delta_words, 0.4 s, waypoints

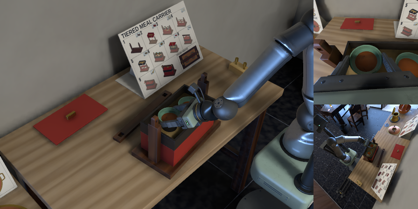R 60 892 926, -72 56 41, 50 0 87, 82. Base. Camera 1849, 1 67 74, 100 -1 0

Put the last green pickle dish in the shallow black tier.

R left 1 down 31 tipaway 0 close 10 B500500500
